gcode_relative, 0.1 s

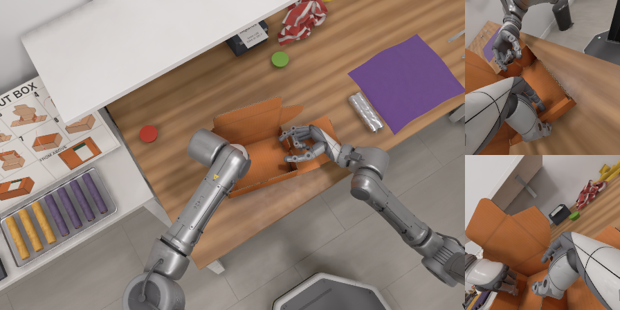R 626 -107 75, 32 93 -21, 94 -33 -6, 28, tips 14 20 134, 16 81 135, 7 47 80, -11 44 71. L 665 67 41, 16 30 -94, 22 92 33, 14, tips 15 -28 133, 17 -69 134, 7 -47 75, -11 -44 67. Base. Camera 362 193 1136, 29 -14 -95, -53 -85 -3

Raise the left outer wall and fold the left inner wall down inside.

T1 G91 G1 X0.0 Y0.0 Z0.0 A0.0 B0.0 C0.0 S28.7
T2 G91 G1 X-0.1 Y1.0 Z-1.5 A1.3 B-0.3 C0.3 S0.0
T2 M100 (thumb) 0.1 -2.4 -0.1
T2 M100 (index) 0.0 1.9 0.6
